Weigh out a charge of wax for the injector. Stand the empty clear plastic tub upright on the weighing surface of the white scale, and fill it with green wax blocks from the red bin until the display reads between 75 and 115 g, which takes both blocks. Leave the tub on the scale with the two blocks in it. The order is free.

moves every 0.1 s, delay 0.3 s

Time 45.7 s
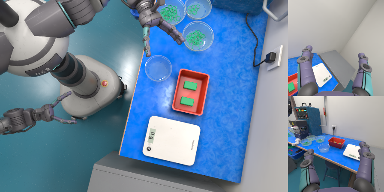C583 R441698266597507522523488403083t500450596i508549597m492549597e372649241 L512640297546507411418463455083t500550596i508451597m492451597e501676374

hold
R500502500 L500502500
R500508500e500508500 L500508500e500508500
R500515500e499515501 L500515500e500516499
R500520500e499521500 L500521500e500521500
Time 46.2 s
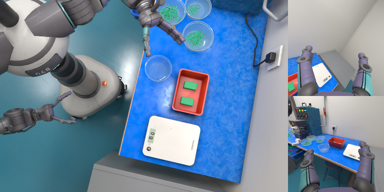C583 R441698266597507522523488403083t500450596i508549597m492549597e372650241 L512640297546507411418464455083t500550596i508451597m492451597e501676374

R500525500e502525498 L500525500e499524502
R500525500e502525498 L500524500e499523502
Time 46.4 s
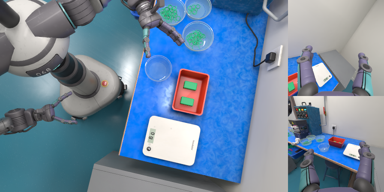C583 R441702266597507522523488403083t500450596i508549597m492549597e372653241 L512644297546507411418464455083t500550596i508451597m492451597e501680374

R500522500e501522499 L500522500e500522501
R499520500e501520500 L499520500e500520500
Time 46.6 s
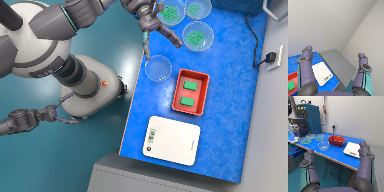C583 R441708266597507522523488403083t500450596i508549597m492549597e372659241 L512649297546507411418464455083t500550596i508451597m492451597e501685374

R499519500e500519501 L499518500e500519500
R500519501e499520501 L500519500e500520500
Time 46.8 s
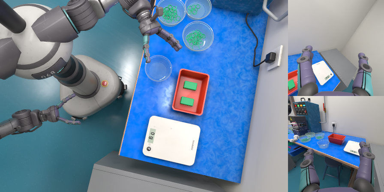C583 R441713266597507522523488403083t500450596i508549597m492549597e372664241 L512654297546507411418464455083t500550596i508451597m492451597e501690374

R500521501e500522500 L500522500e500522500
R500520500e500520500 L500520501e500521499
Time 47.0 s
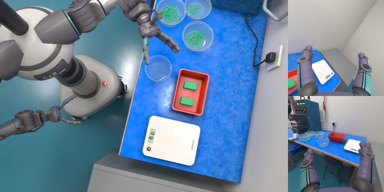C583 R441717266597507522523488403083t500450596i508549597m492549597e372668241 L512658297546507411418464455083t500550596i508451597m492451597e501694374

R500514500e497515503 L500514501e502517497
R500506500e497507503 L500506500e502509497
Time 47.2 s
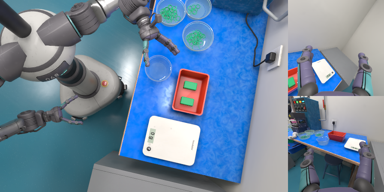C583 R441722267597507522523488403083t500450596i508549597m492549597e372673241 L512663297546507411418464455083t500550596i508451597m492451597e501699374

hold
hold
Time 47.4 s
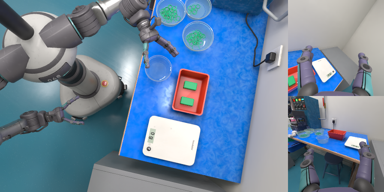C583 R441725267597507522523488403083t500450596i508549597m492549597e372676241 L512667298546507411418464455083t500550596i508451597m492451597e501703374

hold
hold
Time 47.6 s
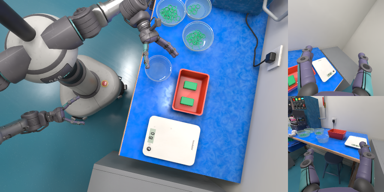C583 R441725266597507522523488403083t500450596i508549597m492549597e371676242 L512667297546507411418463455083t500550596i508451597m492451597e501704373

L500508503502500501500t500497500i500503500m500503500
L502518506504499501500t500494500i500506500m500506500
L505530510506498502500t500491500i500509500m500509500
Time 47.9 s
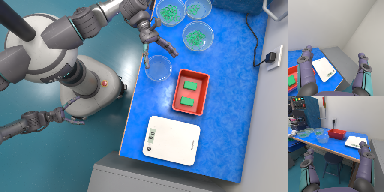C583 R441725266597507522523488403083t500450596i508549597m492549597e372677242 L512667297546507411418463455083t500550596i508451597m492451597e501704373

L506540513509497504500t500490500i500510500m500510500
L506546515510497504500t500490500i500511500m500511500
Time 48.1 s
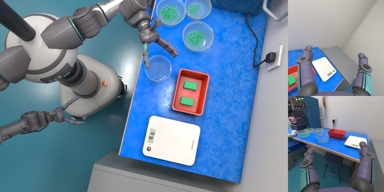C583 R441725266597507522523488403083t500450596i508549597m492549597e372677241 L512670298546509412419464454083t500548596i508452597m492452597e500706375

L507549516511497504500t500492500i500511500m500511500
L507550517511497504500t500494500i500511500m500511500
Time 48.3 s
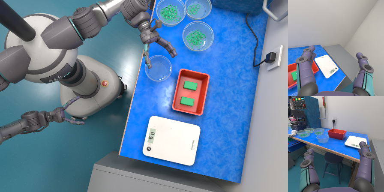C583 R441726266597507522523488403083t500450596i508549597m492549597e372677241 L514677301547515413420465451073t500543596i508458597m492458597e497710379

L507549517511497504500t500495500i500511500m500511500e475518518
L507549516511497504500t500494500i500511500m500511500e474513517
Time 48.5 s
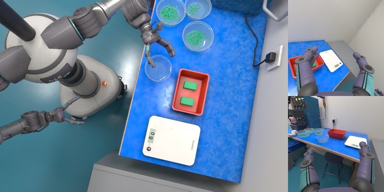C583 R441726266597507522523488403083t500450596i508549597m492549597e372677241 L515688304549523416423466446061t500537596i508465597m492465597e493716383

L507549516511497504500t500493500i500512500m500512500
L507549516511497504500t500492500i500505500m500505500
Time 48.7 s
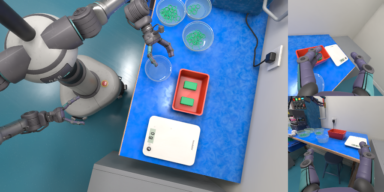C583 R441726266597507522523488403083t500450596i508549597m492549597e372677242 L517699308550531419425469442051t500533596i508471597m492471597e487720387

L508549516511497504500t500492500i500505500m500505500
L508549517511497504500t500491500i500503500m500503500
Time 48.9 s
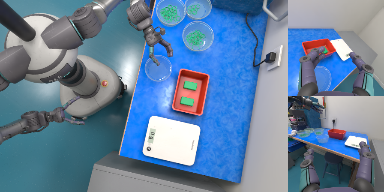C583 R441725266597507522523488403083t500450596i508549597m492549597e372676241 L518710312551539423427472438042t500530596i508477597m492477597e482723390

L507548516510497504500t500495500
L506541514508497503500t500494500
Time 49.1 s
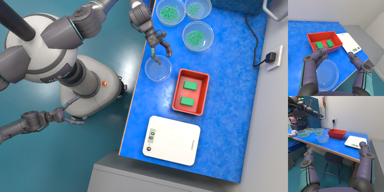C583 R441726266597507522523488403083t500450596i508549597m492549597e372677241 L520721315551547428430475434033t500526596i508481597m492481597e477724393

L505533511506498502500t500495499i500504499m500504499
L504524509504499502500t500497500i500501500m500501500
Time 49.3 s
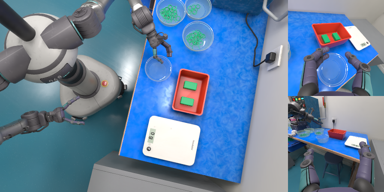C583 R441726266597507522523488403083t500450596i508549597m492549597e372677241 L522732319551554433432478430026t500521597i508483597m492483597e473725394

L503517506503499501500
L501509503i500499500m500499500
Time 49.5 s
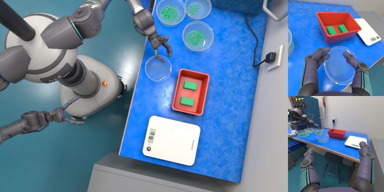C583 R441726266597507522523488403083t500450596i508549597m492549597e372677241 L523741322551559437434481428023t500518597i508484597m492484597e471725395

Li500499500m500499500
hold
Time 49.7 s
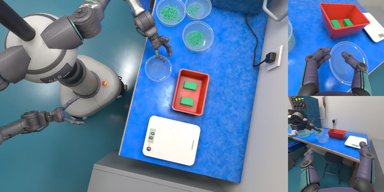C583 R441726266597507522523488403083t500450596i508549597m492549597e372677241 L524746324551561439434482427019t500516596i508485597m492485597e471726395

hold
L500501499
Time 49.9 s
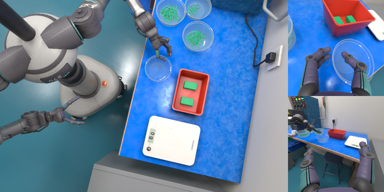C583 R441726266597507522523488403083t500450596i508549597m492549597e372677241 L524747324551562440435483426020t500516596i508485597m492485597e471726395

L500503498
L500504497500500501500
L501504498
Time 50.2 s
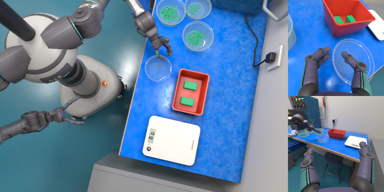C583 R441726266597507522523488403083t500450596i508549597m492549597e372677241 L524747324551562440435483426020t500516597i508484597m492484597e471726395

L500505499
L500505499
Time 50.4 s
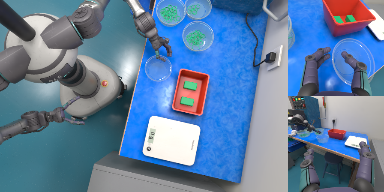C583 R441726266597507522523488403083t500450596i508549597m492549597e372677241 L524748324551562440435483426021t500516597i508484597m492484597e471726395

L500505499
L500505499
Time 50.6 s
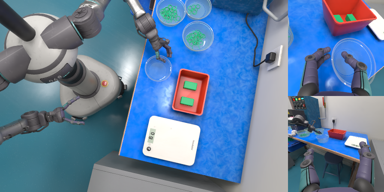C583 R441726266597507522523488403083t500450596i508549597m492549597e372677241 L524749323551562440435482426021t500516597i508484597m492484597e471726395

L500505499
L500506499
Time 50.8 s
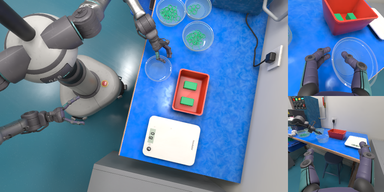C583 R441726266597507522523488403083t500450596i508549597m492549597e372677241 L524750323551562440435482426021t500516597i508484597m492484597e471727395

L500505499
L500505499
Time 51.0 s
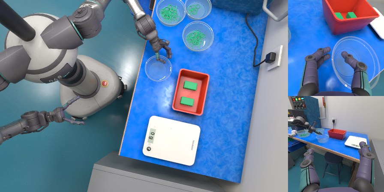C583 R441726266597507522523488403083t500450596i508549597m492549597e372677241 L524752323551562440435482426021t500516597i508484597m492484597e471727394

L500505499
L500505499
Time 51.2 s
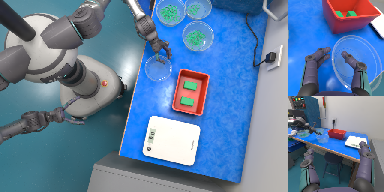C583 R441726266597507522523488403083t500450596i508549597m492549597e372677241 L524753322551562440435482426021t500516597i508484597m492484597e472727394

L500505499
L500503499
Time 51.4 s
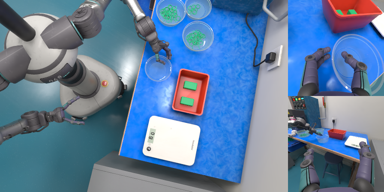C583 R441726266597507522523488403083t500450596i508549597m492549597e372677241 L524754322551562440435482426021t500516597i508484597m492484597e472728394

hold
hold
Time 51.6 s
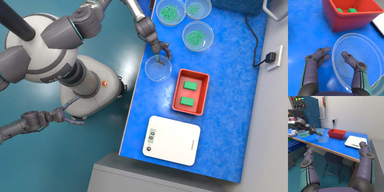C583 R441726266597507522523488403083t500450596i508549597m492549597e372677241 L524755322551562440435482426021t500516597i508484597m492484597e472728394

Lt500498500i500501500m500501500
Lt500494500i500505500m500505500
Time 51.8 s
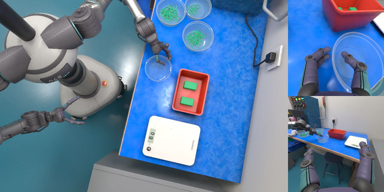C583 R441726266597507522523488403083t500450596i508549597m492549597e372677241 L524756322551562440435482426020t500516597i508484597m492484597e472728394

hold
Lt500494500i500505500m500505500
Lt500494500i500506500m500506500
Lt500494500i500505500m500505500
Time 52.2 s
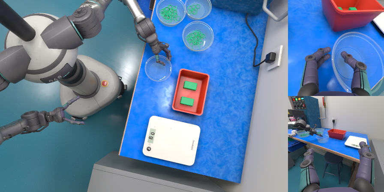C583 R441726266597507522523488403083t500450596i508549597m492549597e372677241 L524756322551562440435482426015t500513597i508487597m492487597e472728394

Lt500494500i500506500m500506500
Lt500495500i500506500m500506500
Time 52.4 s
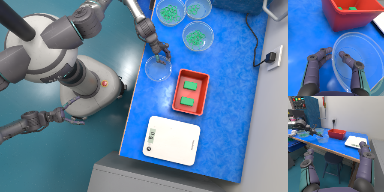C583 R441726266597507522523488403083t500450596i508549597m492549597e372677241 L524756322551562440435482426009t500510597i508489597m492489597e472728394

Lt500498499
L499495498t500494497i500504498m500504498
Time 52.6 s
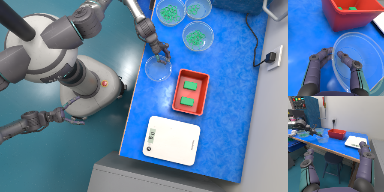C583 R441726266597507522523488403083t500450596i508549597m492549597e372677241 L524756322551562440435482426003t500506597i508492597m492492597e472728394

L499489495t500489494i500506496m500506496
L498480488t500487492i500507495m500508495
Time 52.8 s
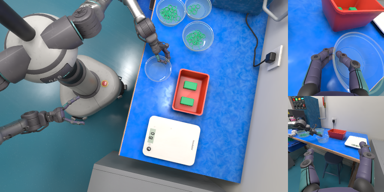C583 R441726266597507522523488403083t500450596i508549597m492549597e372677241 L524756322551562440435482426000t500505597i508494598m492494598e472728394

L496474480t500488493i500507496e520501489
L493475468500498500500t500488494i500508497m500510496
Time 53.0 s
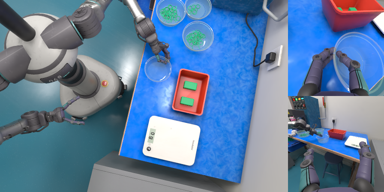C583 R441726266597507522523488403083t500450596i508549597m492549597e372677241 L524754321551562440435482426000t500505597i508495597m492494598e473728393

L490480458500497500500
L489488452500497500500i500509496
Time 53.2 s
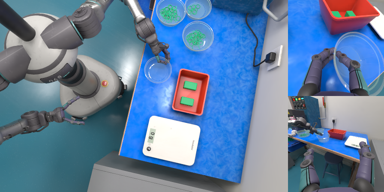C583 R441726266597507522523488403083t500450596i508549597m492549597e372677241 L523749318550562440435482426000t500504596i508495596m492494597e477728391

L488496449500496500500
L490499455500496500500
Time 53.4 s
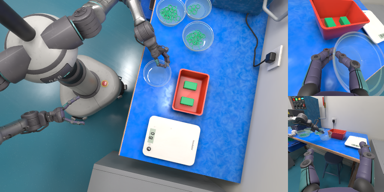C583 R441726267597507522523488403083t500450596i508549597m492549597e372677242 L522744310551562441436482425000t500504596i508495597m492494597e486726386

L494499463500496499500
L495499464500496500500
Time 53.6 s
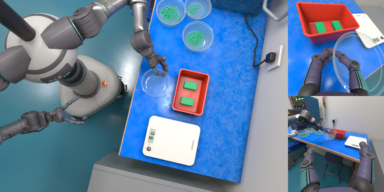C583 R441726266597507522523488403083t500450596i508549597m492549597e372677242 L519743299553563442438482424000t500504596i508495597m492494597e498717376

L497500457500496500500
L501500450499496500500
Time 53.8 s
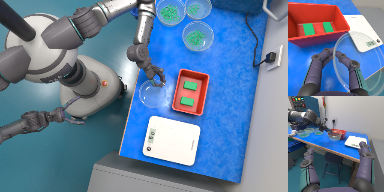C583 R441726266597507522523488403083t500450596i508549597m492549597e372677242 L517742290555562444440483422000t500504596i508495597m492494597e506702364

L510500450499496500500e497489445
L520500455500496500500
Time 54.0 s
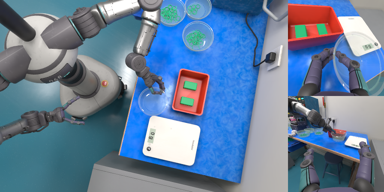C583 R441726266597507522523488403083t500450596i508549597m492549597e372677242 L517742282557562447443484420000t500504596i508495597m492494597e508691349

L530500461500497500500
L536500466500497500500
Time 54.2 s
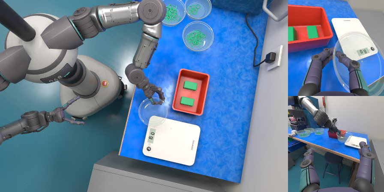C583 R441726266597507522523488403083t500450596i508549597m492549597e372677242 L518743270559562448445483418000t500504596i508495597m492494597e507688336

L535506472500497500500
L530512477499498500500
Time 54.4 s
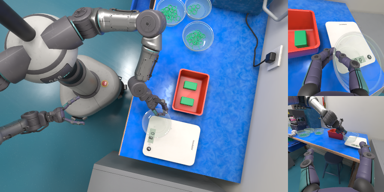C583 R441726266597507522523488403083t500450596i508549597m492549597e372677242 L523743261560562450448483416000t500504596i508495597m492494597e505688328

L521514484
L512513492500499500500
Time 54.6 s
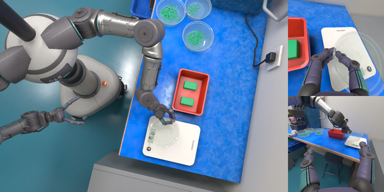C583 R441726266597507522523488403083t500450596i508549597m492549597e372677242 L531743254561562451450483415000t500504596i508495597m492494597e504690322

L506511496
L504509498
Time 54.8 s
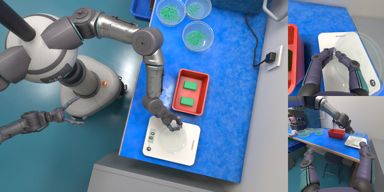C583 R441726266597507522523488403083t500450596i508549597m492549597e372677242 L537747249562562452451483415000t500504596i508495597m492494597e503694317

L502505499
hold
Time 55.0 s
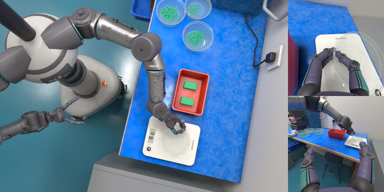C583 R441726266597507522523488403083t500450596i508549597m492549597e372677242 L539750248562562452451483414000t500504596i508495597m492494597e502696315

hold
L500499500t500491495i500506497m500508496
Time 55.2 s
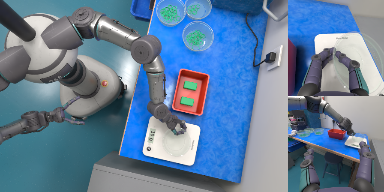C583 R441726266597507522523488403083t500450596i508549597m492549597e372677242 L539751247562562452451483414000t500504596i508495597m492494597e502697314

Lt500497499i500502499m500503499
Lt500501500i500499500m500499500
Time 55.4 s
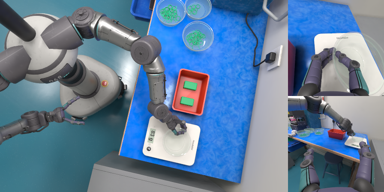C583 R441726266597507522523488403083t500450596i508549597m492549597e372677242 L539752247562562452451483414000t500504596i508495597m492494597e502697314

hold
L500499501t500501500m500499500
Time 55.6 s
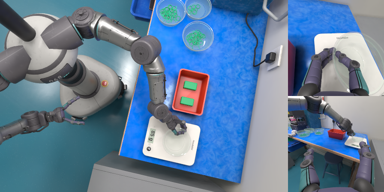C583 R441726266597507522523488403083t500450596i508549597m492549597e372677242 L539751247562562452451483414000t500504596i508494597m492494597e502697314

L501499502i500499500m500499500
L501499502t500503500i500497500m500497500
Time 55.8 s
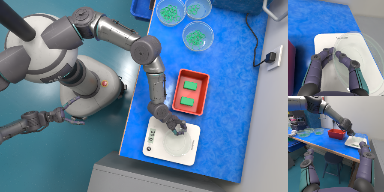C583 R441726266597507522523488403083t500450596i508549597m492549597e372677242 L540751247562562452451483414001t500505597i508493597m492493597e502697314

L501498502t500507500i500494500m500494500
L501492504t500510500i500491500m500491500
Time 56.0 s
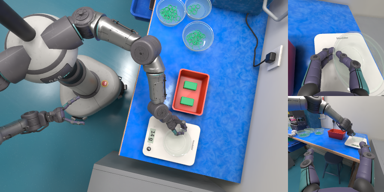C583 R441726266597507522523488403083t500450596i508549597m492549597e372677242 L540751247562562452451483414002t500506597i508493597m492493597e502697315

L502484506501499501500t500512500i500489500m500489500
L504476514503496503500t500512499i500488499m500489499
